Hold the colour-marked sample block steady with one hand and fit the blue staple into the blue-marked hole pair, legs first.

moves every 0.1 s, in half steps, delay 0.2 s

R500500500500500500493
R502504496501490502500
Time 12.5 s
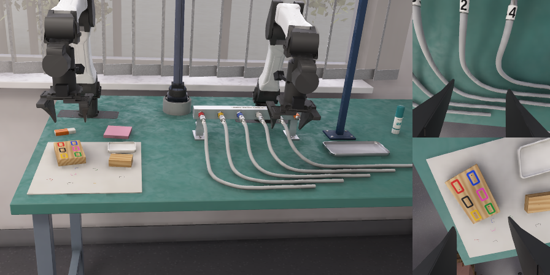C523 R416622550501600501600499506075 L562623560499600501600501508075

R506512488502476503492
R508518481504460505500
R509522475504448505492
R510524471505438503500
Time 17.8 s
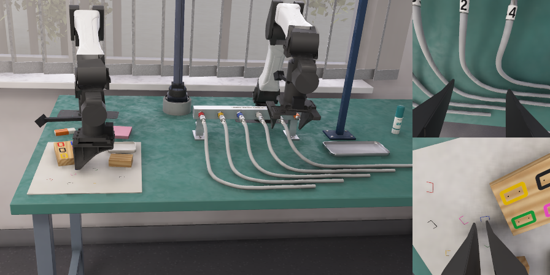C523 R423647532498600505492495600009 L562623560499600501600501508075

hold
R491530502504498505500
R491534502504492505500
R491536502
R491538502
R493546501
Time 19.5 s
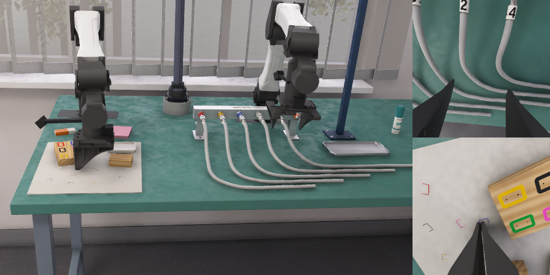C523 R423649533497600506491494599003 L562623560499600501600501508075

R494560492501496502500
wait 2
R495536497
R494516502503498500500
R493498508503496498500
R493486511503492495500
R495480507499488493500
R496476501495486491500
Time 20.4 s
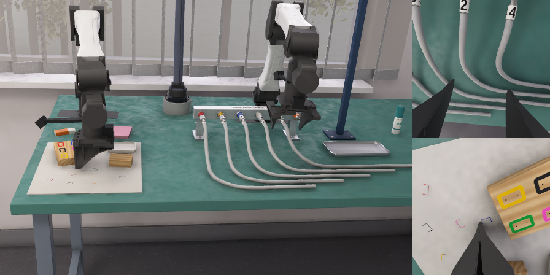C523 R423649533497600506490494599000 L562623560499600501600501508075

R497476500495488491500
R498476497494490492510
hold
R499482496
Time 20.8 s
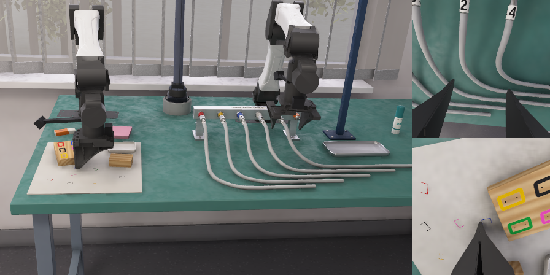C523 R423648534498600507486493599000 L562623560499600501600501508075

hold
hold
hold
hold
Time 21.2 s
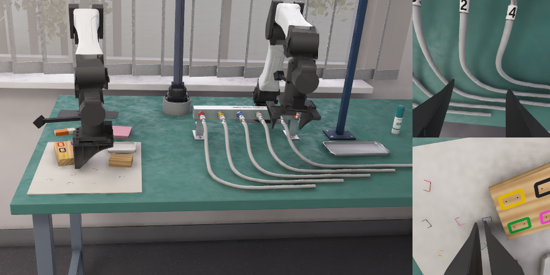C523 R423648534499600506484493598010 L562623560499600501600501508075

R499482498495506497515
R498480501495512497500
R500480503495516497500
R498478504495518497484
hold
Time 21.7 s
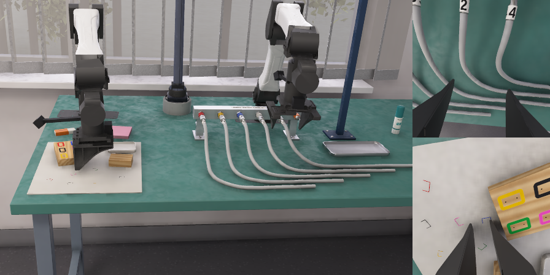C523 R423648534499600507486493599025 L562623560499600501600501508075

hold
hold
hold
hold
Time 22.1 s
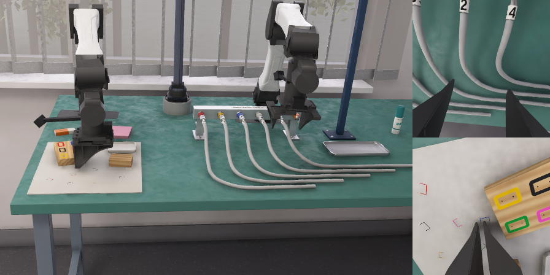C523 R423648534499600507489493599008 L562623560499600501600501508075

R499478498493502495516
R499476496493496495500
R499476496493494495500
hold
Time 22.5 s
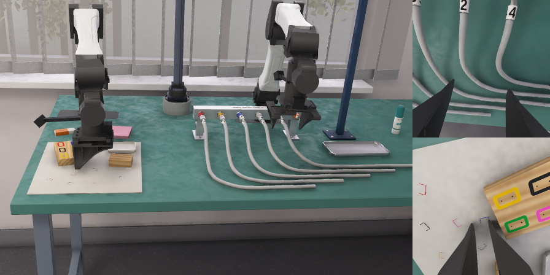C523 R423647534499600506489494599024 L562623560499600501600501508075

R498480497495494497500
hold
hold
R499484498495496497485
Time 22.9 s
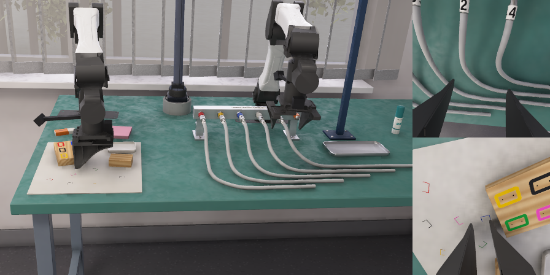C523 R423647534499600506487494599024 L562623560499600501600501508075

hold
hold
R498482497495498497500
hold
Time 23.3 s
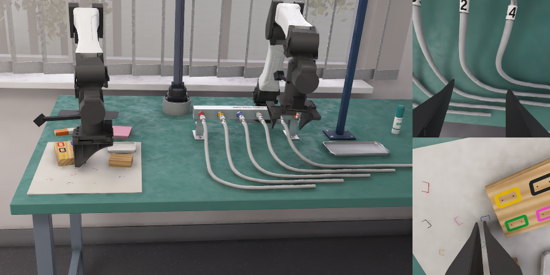C523 R423647534499600506487494599008 L562623560499600501600501508075

hold
R499488493492498496500
R500494490491498495500
hold
R500496490
R502506499498500497500
R504522512505500496500
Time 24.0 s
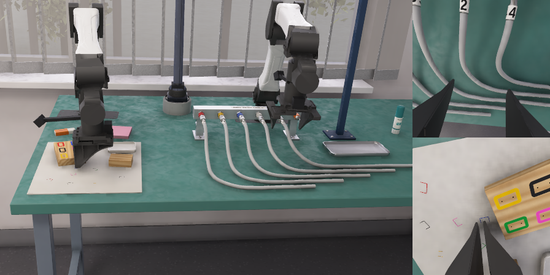C523 R423648534499600506487494599008 L562623560499600501600501508075

R506540526513502497500
R507556538520502497500
R506558539
R506560539
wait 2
R504558537520502497497
hold
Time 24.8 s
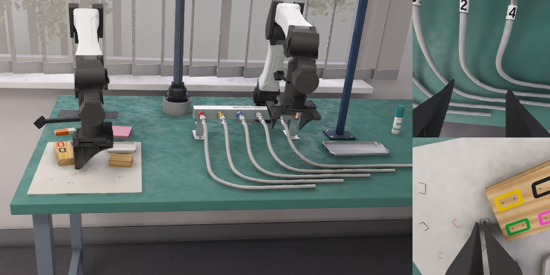C523 R423649534499600506486494599008 L562623560499600501600501508075

hold
R506558531518502496500
hold
hold
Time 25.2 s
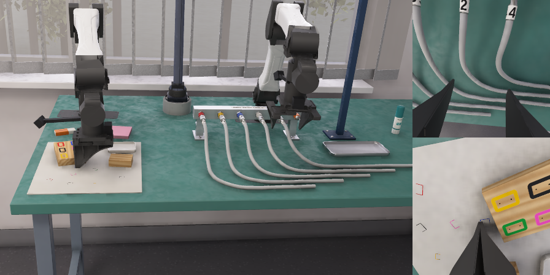C523 R423649535499600507487493599000 L562623560499600501600501508075

hold
hold
hold
hold
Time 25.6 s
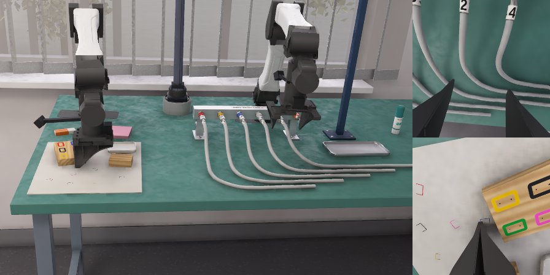C523 R423649535499600507487493599000 L562623560499600501600501508075

hold
hold
hold
hold
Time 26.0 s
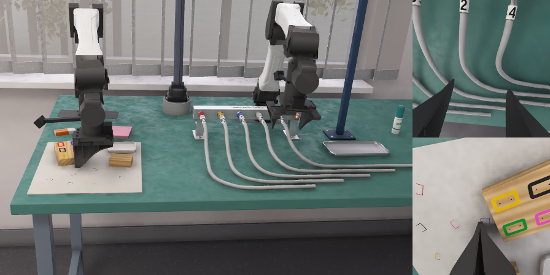C523 R423649535499600507487493599000 L562623560499600501600501508075

hold
hold
hold
hold
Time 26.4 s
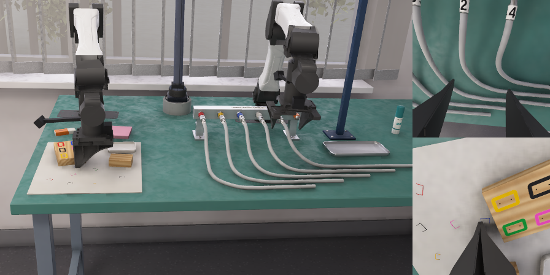C523 R423649535499600507487493599000 L562623560499600501600501508075

hold
hold
hold
hold
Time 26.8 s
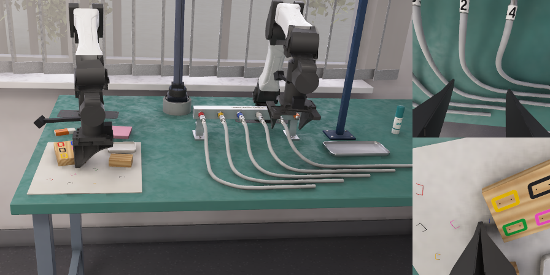C523 R423649535499600507487493599000 L562623560499600501600501508075

hold
hold
hold
hold
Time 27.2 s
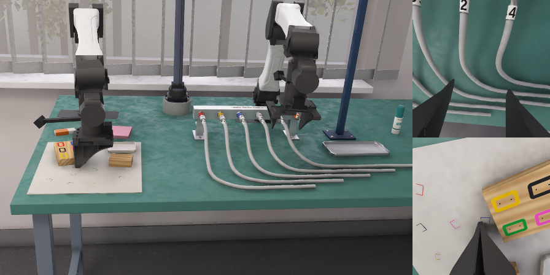C523 R423649535499600507487493599000 L562623560499600501600501508075

hold
hold
hold
hold
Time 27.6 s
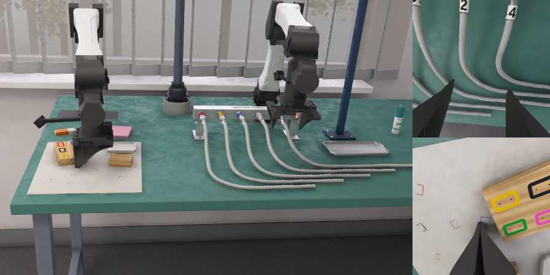C523 R423649535499600507487493599000 L562623560499600501600501508075

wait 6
R504520512506502498500
R502486496497502500500
R499478496498510501500
R496476501501520502500
R495476504504534502500
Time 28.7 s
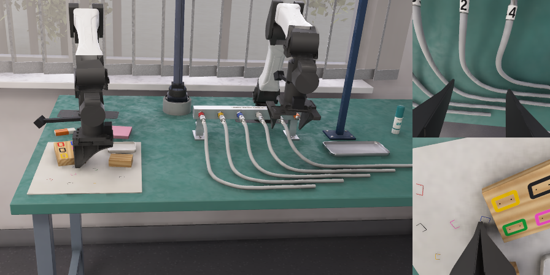C523 R423649535499600507487493599000 L562623560499600501600501508075

R494482505504546502500
R493486508507558502500
R492492512507566502500
R489494512507570502500
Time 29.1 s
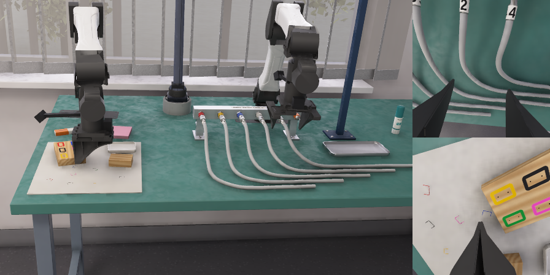C523 R423644534499600505500495600000 L562623560499600501600501508075

R486494511507570502509
R489496509507556502500
R492500509
hold
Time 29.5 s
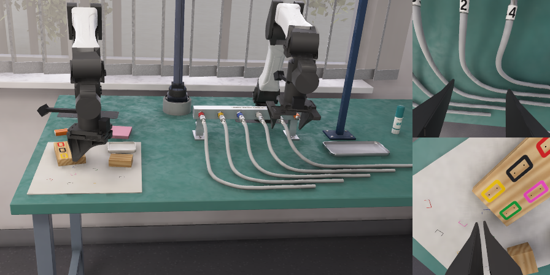C523 R421642534500600505526495596008 L562623560499600501600501508075

hold
hold
hold
hold
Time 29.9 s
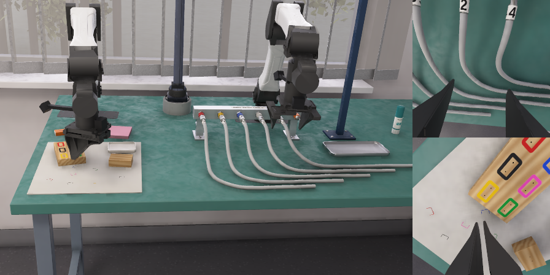C523 R421641535500600506534495594008 L562623560499600501600501508075

hold
R498510504504506499538
hold
hold
hold
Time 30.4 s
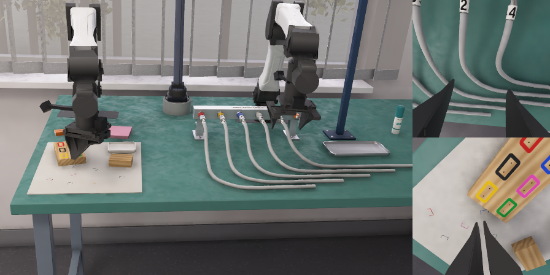C523 R421641535500600506535495594025 L562623560499600501600501508075

hold
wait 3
R498510504506506498463
hold
hold
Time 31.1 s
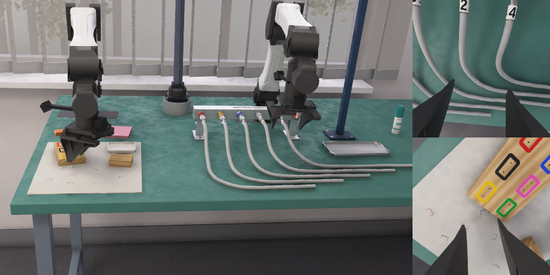C523 R421641535500600506535495593044 L562623560499600501600501508075

hold
hold
hold
R494512492501504502516
R492514483498504504500
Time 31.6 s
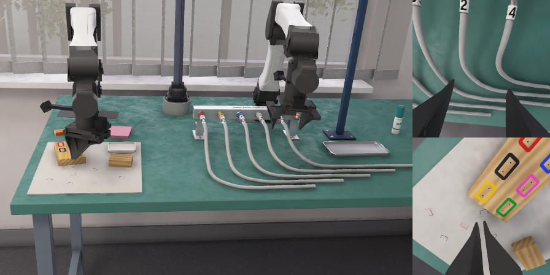C523 R421641535500600506535494593008 L562623560499600501600501508075

R491516482497504505500
R489518483497504505485
hold
R490516485
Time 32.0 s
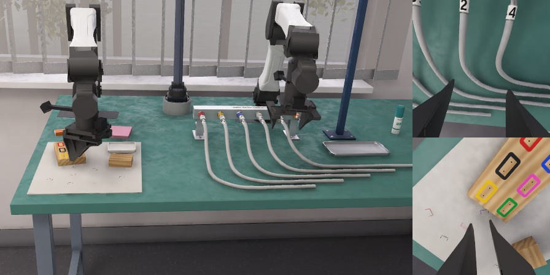C523 R421642534499600506535495593011 L562623560499600501600501508075

hold
hold
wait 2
R493516491500506503538
R491516492500508503500
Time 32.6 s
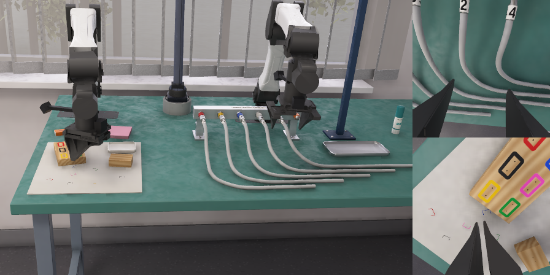C523 R421642534499600505535496593008 L562623560499600501600501508075

R491518492
R491518492500508503477
hold
hold
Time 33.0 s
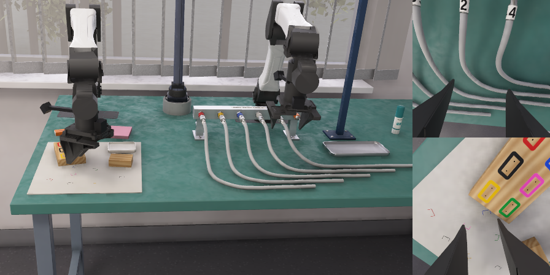C523 R421642534499600505536496593046 L562623560499600501600501508075

hold
hold
hold
hold
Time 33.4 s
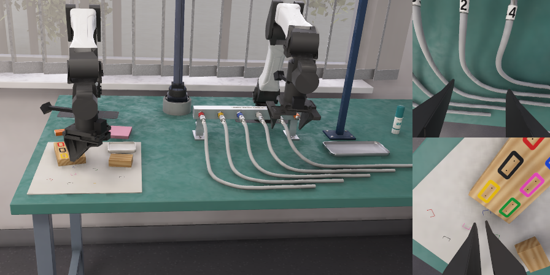C523 R421642534499600505537496593008 L562623560499600501600501508075

R492524496502502503506
R494532499502498503500
R498538501504494505500
R500542503504492505495
R502544506
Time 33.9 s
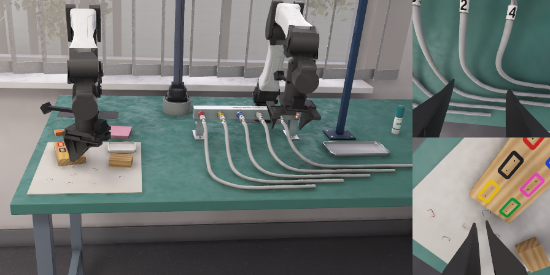C523 R421643534499600505536496593014 L562623560499600501600501508075

R502540503505492503500
R503536500
R503530500
hold
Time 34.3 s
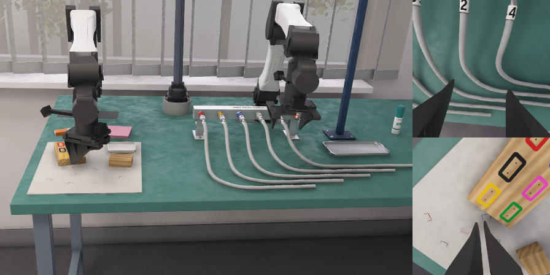C523 R421645534498600505535495593009 L562623560499600501600501508075

R502524503502494503500
hold
hold
R508522504503494500506
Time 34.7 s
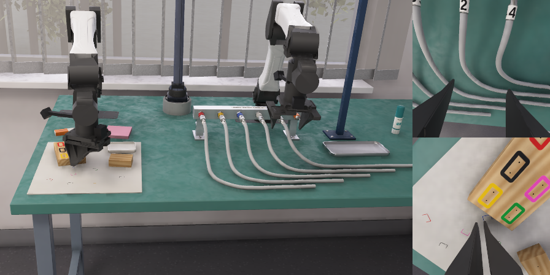C523 R421646534498600505535496594009 L562623560499600501600501508075

R511524504503494498500
R514524504505494496500
R514526504505494496495
hold
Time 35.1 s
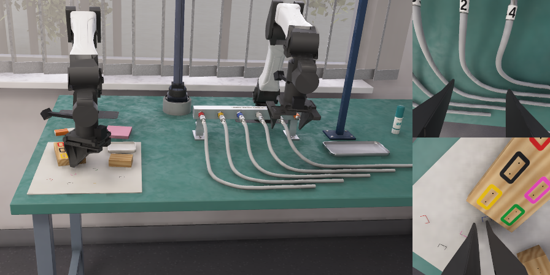C523 R421647534498600506535495594015 L562623560499600501600501508075

R512526503
R511526504
hold
hold
hold
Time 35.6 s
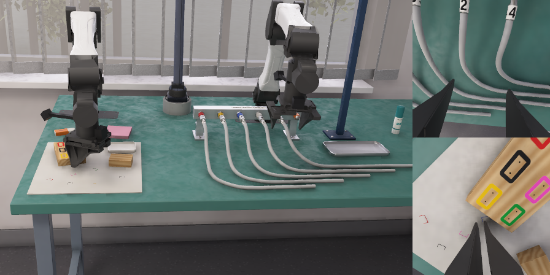C523 R422647534499600505535495594009 L562623560499600501600501508075

R509530505
R511534507503496498500
R509536508
hold
R509534508505496496500
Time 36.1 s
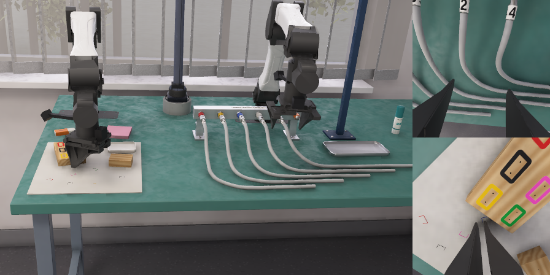C523 R422648535499600506535495594009 L562623560499600501600501508075

R507540512508498497500
R504546518510500497500
R503552520510502497500
R502554522
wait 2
R509550521512500496500
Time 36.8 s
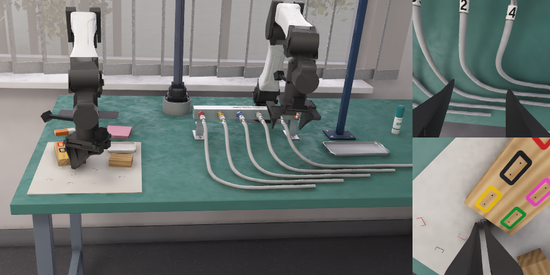C523 R421649535499600505535496594009 L562623560499600501600501508075

R513548520511500494497
hold
hold
R511548514508500494497
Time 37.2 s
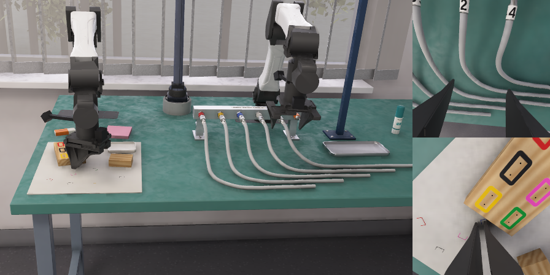C523 R422649535500600506535495594003 L562623560499600501600501508075

hold
hold
hold
hold
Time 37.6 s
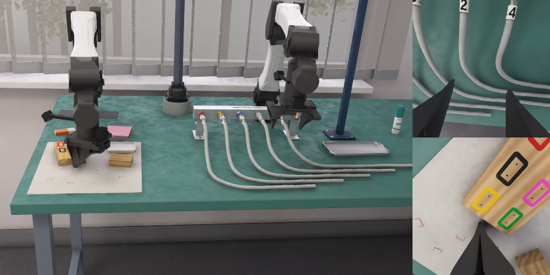C523 R422649535500600505535495594000 L562623560499600501600501508075

R508520507502500496500
R503496500499500498500
R504482499
R507472499502500499500
R510456500
R512440498499500498500
R512436498
R510440503499500498500
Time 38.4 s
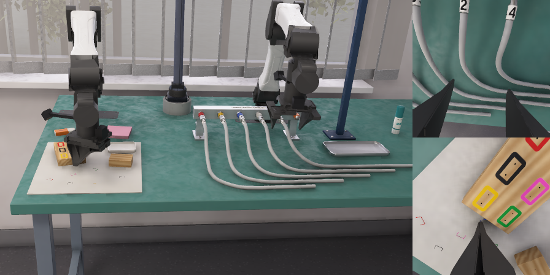C523 R422645535500600505535495594000 L562623560499600501600501508075

R509450508
hold
hold
hold
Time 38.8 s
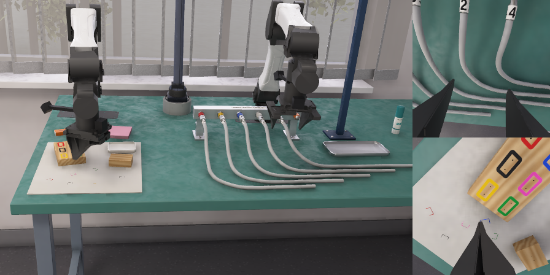C523 R422641535499600506535495594000 L562623560499600501600501508075

hold
hold
R510458503493502495500 L480470498492498499494
R508446507493504495500 L458440492485498497487
R502438509493510491500 L428418480472496497500
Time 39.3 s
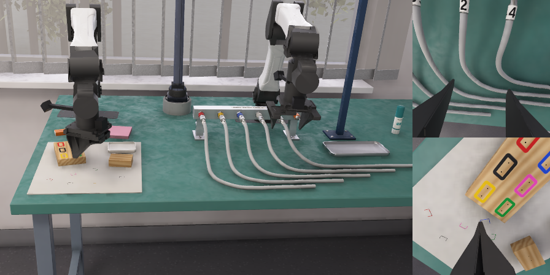C523 R422641535499600507535494594000 L562623560499600501600501507074

R496434508493516488500 L399402466460496498494
R494436512495522484500 L374406470454494500500
R494442518498526481500 L360422481457490504494
R490452526502528483500 L351442486459486510500
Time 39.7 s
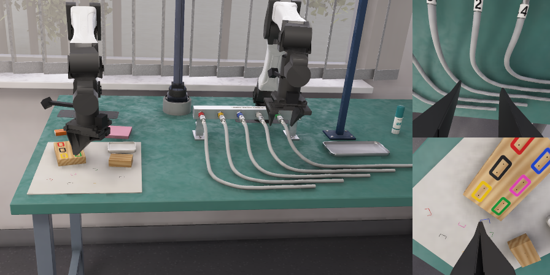C523 R422638537501600507537493593000 L553617558499600492600501506056

R493458533503528482500 L344458484459484512493
R497458535503526482500 L340470482460484517500
R502460534501526479500 L336478480459484520494
R501464530498526478500 L333478480459484525500
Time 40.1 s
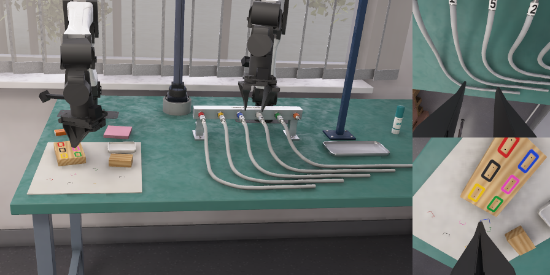C523 R420634539508599507545490588000 L532609557496597476600506505043

R500468523495526478500 L333478480458484531493
R499472521495526478500 L334480487459484535500
R497474522495526478500 L336480493460484540494
R496476524495526478500 L336480500461486544500
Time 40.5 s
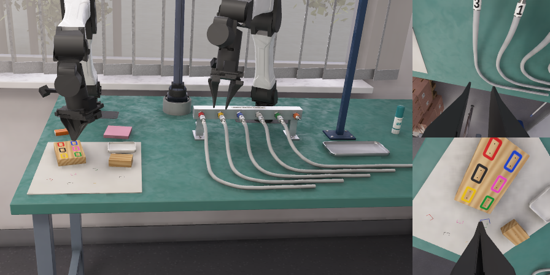C523 R420631542516598506553486584000 L508609557488592463599515506030

R493476523494528477500 L336480505463488547494
R491478525494528477500 L335478514466490550500
R491478525494528477500 L334478519467490552491
R491480525494528477500 L336490525471492554500
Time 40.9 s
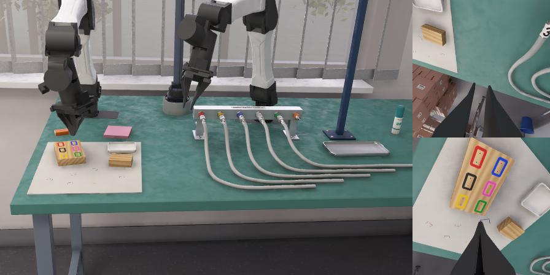C523 R418629547525597505561480577000 L484611561474583451594533504018

R493484526497526477500 L341504532475492553500
R496488527497526477500 L345514534481494553500
R496490527497526477500 L347516532484494554500
R496492527496526475500 L343518530489498557500
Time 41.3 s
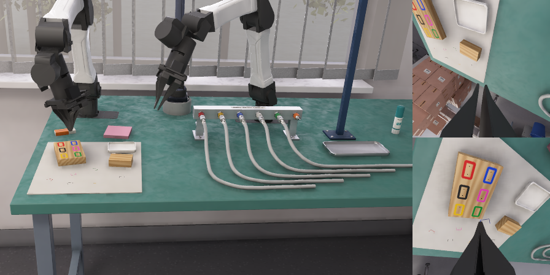C523 R416628551534594502567475570000 L463615569459573445587549500008

R496490524494526477500 L339522529495502558500
R495490519494526477500 L343526515496504557500
R495488517494526477500 L355522498498506555500
R497488515495524478500 L378518475498504552500
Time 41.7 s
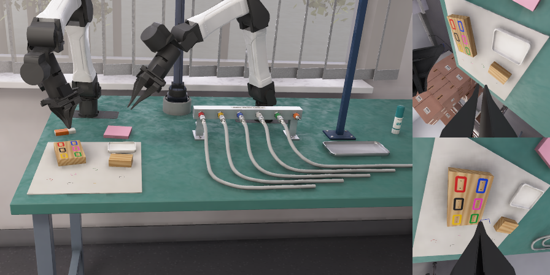C523 R414629556541591499571468562000 L443617574443559443574567497008

R497490515494524479500 L403516455499502547500
R500488516495522481500 L422510450498502542500
R500488513495520484500 L433500454498502540500
L450486460
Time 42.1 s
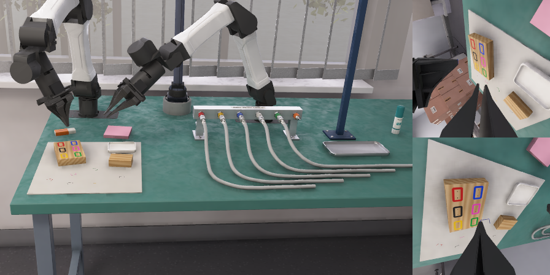C523 R413629559547588496574463556000 L431624572434551444563577496008

hold
L474476477
hold
hold
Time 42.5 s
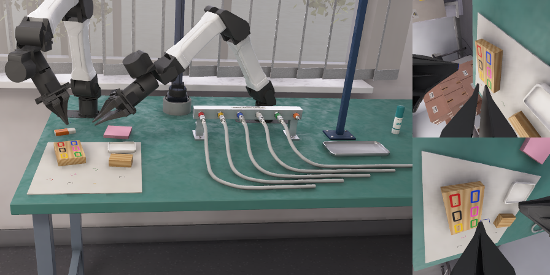C523 R412629560551586493575460552000 L426625568429543445554584496008

hold
R521492504498502494500
R537492509501500492500
R555496515506498488500
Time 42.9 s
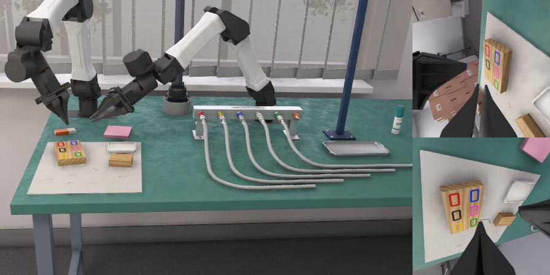C523 R413629560551586492575460552000 L425623568428541444552585495008

R567498521508498484500
R571498518508498484500
R562496517
R550492511500502490500
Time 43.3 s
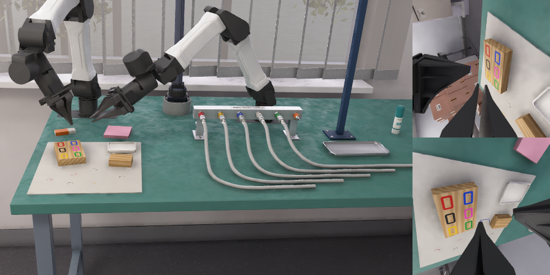C523 R419629562555584497572454552000 L425623568428541444552585495008

R542492508
hold
hold
hold
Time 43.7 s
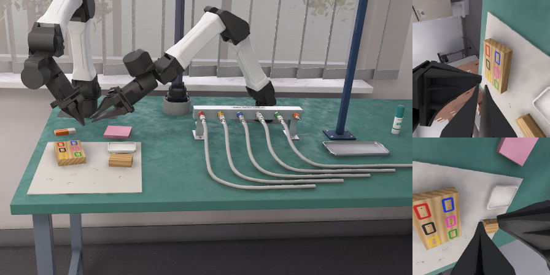C523 R424630564557582500571451551000 L425623568428541444552585495008

hold
hold
hold
R512488503495502497500 L491502489494504499500
